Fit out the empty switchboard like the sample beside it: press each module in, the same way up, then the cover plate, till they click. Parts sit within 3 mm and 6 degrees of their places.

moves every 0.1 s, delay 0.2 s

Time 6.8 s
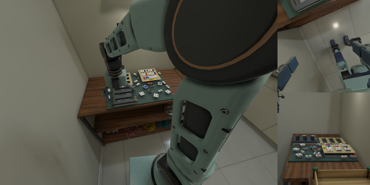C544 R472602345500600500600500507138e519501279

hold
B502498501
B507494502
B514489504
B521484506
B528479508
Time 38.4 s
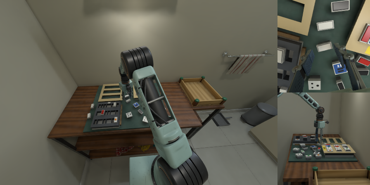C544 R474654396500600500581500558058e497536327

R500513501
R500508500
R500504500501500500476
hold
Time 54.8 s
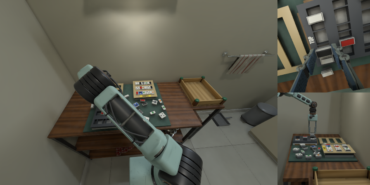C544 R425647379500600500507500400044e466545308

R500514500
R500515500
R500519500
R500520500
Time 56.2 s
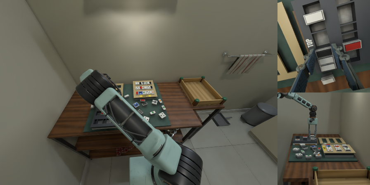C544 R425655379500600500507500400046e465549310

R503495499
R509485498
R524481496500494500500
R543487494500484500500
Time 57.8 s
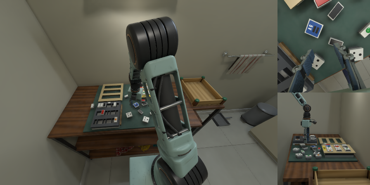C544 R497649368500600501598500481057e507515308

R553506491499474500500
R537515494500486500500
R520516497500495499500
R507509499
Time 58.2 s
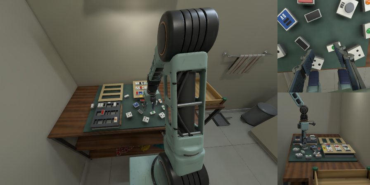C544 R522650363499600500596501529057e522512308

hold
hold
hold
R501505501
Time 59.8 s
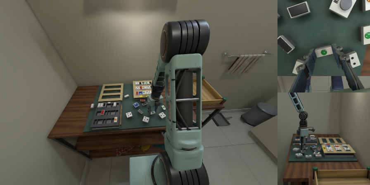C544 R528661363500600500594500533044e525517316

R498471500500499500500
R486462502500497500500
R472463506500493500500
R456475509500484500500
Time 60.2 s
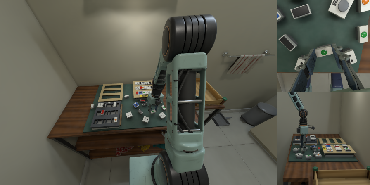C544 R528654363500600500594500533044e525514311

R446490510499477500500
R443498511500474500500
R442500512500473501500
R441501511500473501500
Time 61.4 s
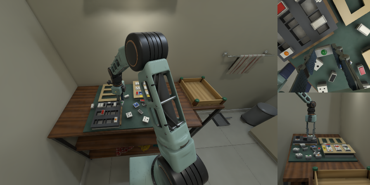C544 R461643376500600499518500598044e502524318

R469506506501492501500
R484504503
hold
R501500500500500500500
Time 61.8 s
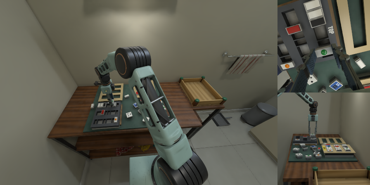C544 R441645380500600500493500600044e493534323

hold
R500500500
R500501500
R501508500
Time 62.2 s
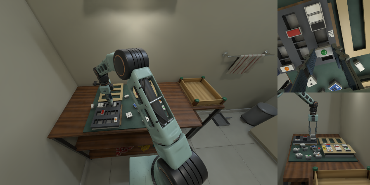C544 R440645380500600500493500600044e492535323

R501515499
R501516499
R500513500
R500513500
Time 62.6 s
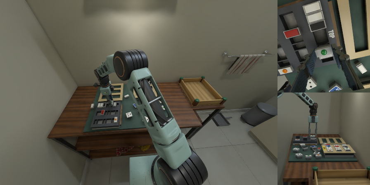C544 R440649380500600500493500600044e492536324

R500515500
R500520499
R500523500
R500514499
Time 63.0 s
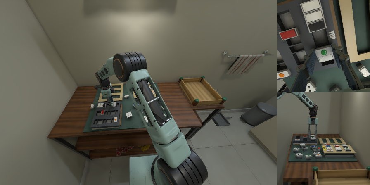C544 R440654381500600500493500600044e490538326

R500507500
R500501499
hold
hold
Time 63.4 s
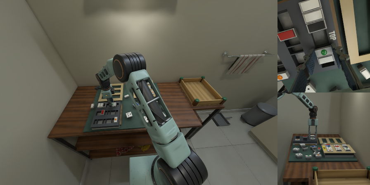C544 R440656380500600501493499600044e490539326

R500501500499500500513
hold
hold
hold
hold
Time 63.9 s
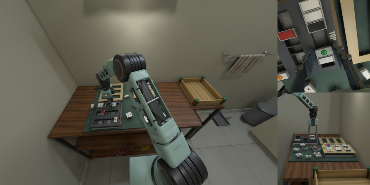C544 R440656380500600500493500600056e490539326

hold
R503494500500501500500
R508485501
R521482503500507500500
R539487504500517500500
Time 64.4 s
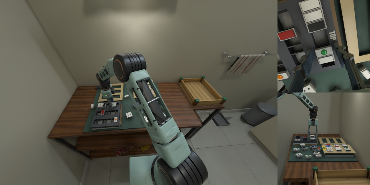C544 R441655380500600500493500600057e491539326

R553493506500527500500
R558497507500534500500
R557499507500538500500
R558500507500539500500
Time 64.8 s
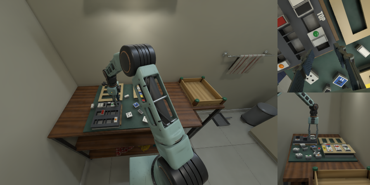C544 R456649382500600500517500599057e499531323

R557500507500538500500
R558500507499538499500
R556500507499537499500
R558500507500538499500
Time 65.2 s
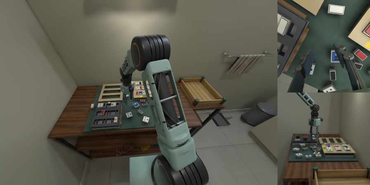C544 R481649385499600501569500573057e507525321

R558500507500538499500
R557500506500538500500
R558501506500538500500
R558501507500536499500
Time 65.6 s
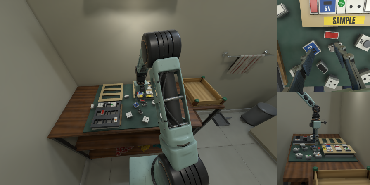C544 R506649388500600500597500524057e514523321

R549506506500528499500
R536513504500516499500
R521512502500506500500
R508506501500502500500
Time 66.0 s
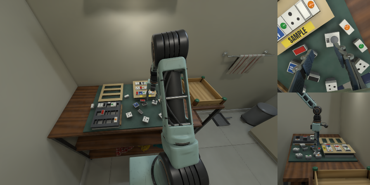C544 R530650390500600500596500472057e520524324

R501501501
hold
hold
R501507498e495503502
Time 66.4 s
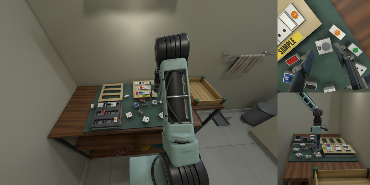C544 R536653391499600500594500466057e523526326

R501513497500501500500e496505504
R500516498
R500513499
R499509499
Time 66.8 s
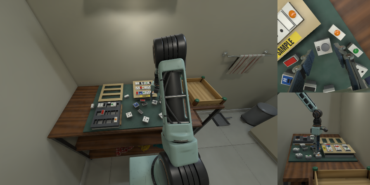C544 R536656390500600500594500466057e522527327

R499505499500500500476
hold
hold
hold
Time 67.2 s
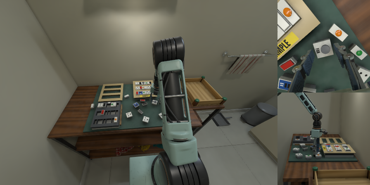C544 R536660390500600500594500465056e522529329

hold
hold
R500497501
R500485501
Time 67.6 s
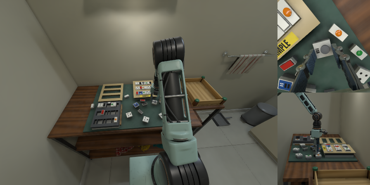C544 R536660390500600500594500465044e522529329

R498472500500499500500
R486463497500496500500
R471463496500491499500
R455475496500480499500
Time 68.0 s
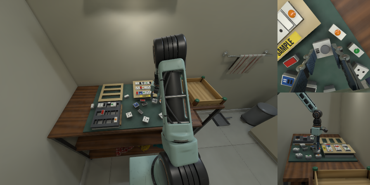C544 R535654390500600500594500466044e521526326

R446490495499470500500
R443499494499465500500
R441500494500464501500
R441500494500464501500
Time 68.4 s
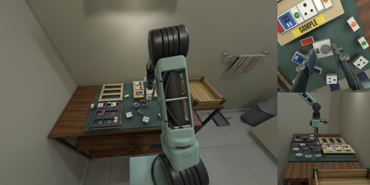C544 R518643388500600500600500493044e516520319

R442500494500464501500
R442501494500464501500
R442500494500464500500
R443500494500464500500
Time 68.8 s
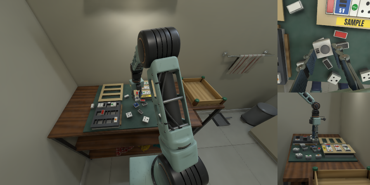C544 R492643386500600500588500547044e510521318

R442500494500464501500
R441500494500464501500
R442500494500464501500
R443501493500466501500
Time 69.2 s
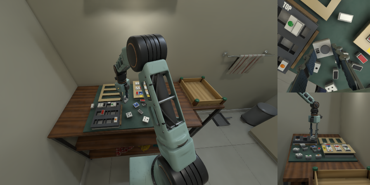C544 R467643383500600500550500586044e502525320

R445501494500470501500
R456504496501481501500
R468506497501490501500
R484504498
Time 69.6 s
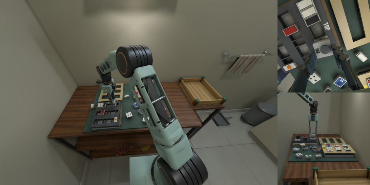C544 R442644381500600500502500600044e493533323

hold
hold
R500500500
hold
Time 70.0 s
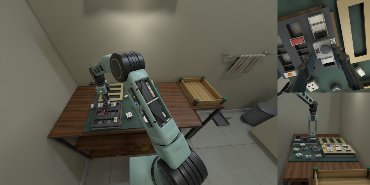C544 R434645380500600500493500600044e489537324

R500504500
R501511500
R500516500
R500516500
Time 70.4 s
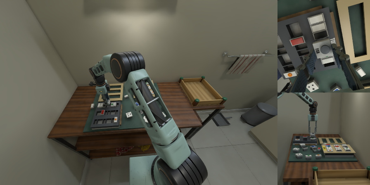C544 R433646380499600500493499600044e489537324

R500514500
R500514500
R499517500
R499519500
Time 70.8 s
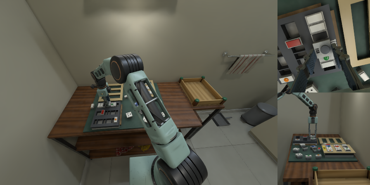C544 R434652380500600500493500600044e488540326

hold
R499506500
R499502500
hold
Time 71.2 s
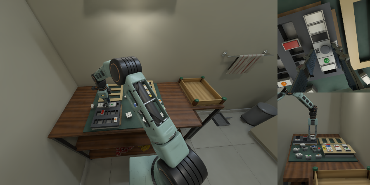C544 R433656381500600501493499600044e486543327

hold
R500500500500500500500
hold
hold
hold
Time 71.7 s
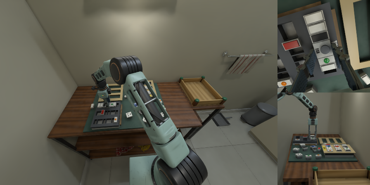C544 R434655380500600501493499600044e487542326

R500500500500500500513
hold
hold
hold
hold
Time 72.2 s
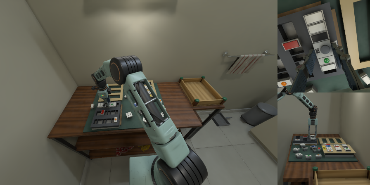C544 R434655380500600501493499600051e487542326

R503493499
R509485498499499500500
R524483495499495500500
R542488492500490500500
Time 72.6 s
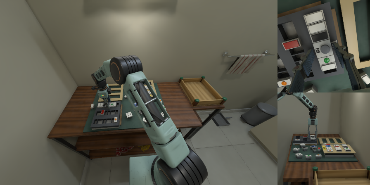C544 R434655379500600501493499600057e488541326

R554493489500485500500
R557497488500483500500
R559500488499482500500
R559500488499482500500
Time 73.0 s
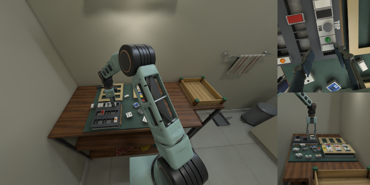C544 R450649376500600501479499598057e499530323

R559500488499483500500
R558500488500483499500
R558500488500482499500
R557502489499483499500
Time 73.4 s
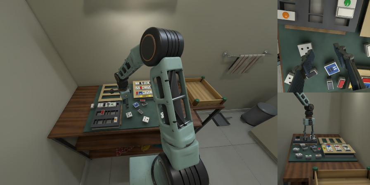C544 R476649371499600500454499589057e515520319

R545508491499488500500
R529515494500494500500
R513513497500498499500
R504506499
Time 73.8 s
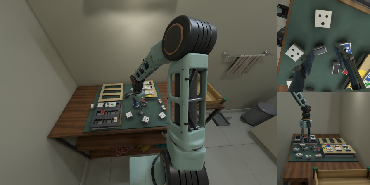C544 R499651366499600500435499576057e528516315

hold
hold
R502506501
R503512502
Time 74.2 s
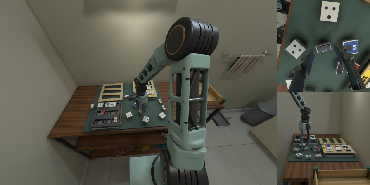C544 R503654365500600500433500575057e530517316

R502515501
R501513501500499500500
R500508500
R500504500500500500476
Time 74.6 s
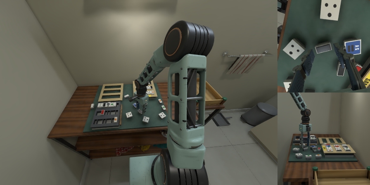C544 R504658365500600500433500575057e529519319

hold
hold
hold
hold
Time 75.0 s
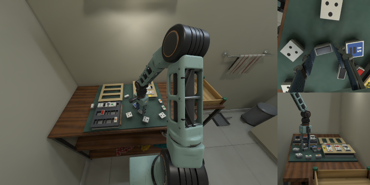C544 R504661365500600500433500574049e529520321

hold
R500497500
R500485500
R498471501500501500500
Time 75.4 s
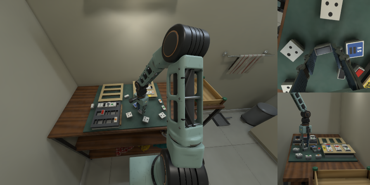C544 R504661365500600500433500574044e529520321

R486462504500505500500
R471463509500509500500
R455476514499515500500
R446490516499521500500
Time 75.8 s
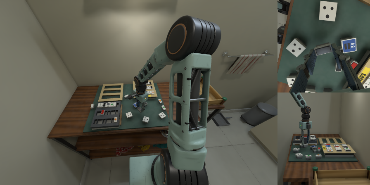C544 R501650366500600500436500576044e529515314

R443500517500523500500
R443501517501523500500
R442501517501524500500
R445501517501523500500
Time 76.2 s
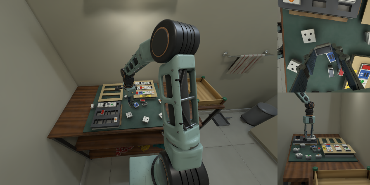C544 R480643373500600499459501591044e518519317

R456504514501516501500
R468506510501509501500
R484504505501504501500
hold
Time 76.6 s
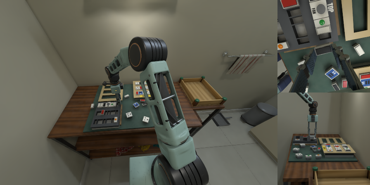C544 R457644380501600499489501599044e504528323

hold
hold
R500508500
R500516500
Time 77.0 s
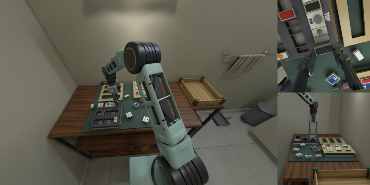C544 R453645381500600500493500600044e501530324

R500517500
R501514500
R500513500
R500515500
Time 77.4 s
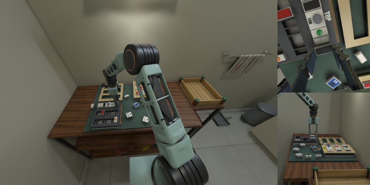C544 R453650381500600500493500600044e500532325

R500520499
R500522500
R500514499
R500503500
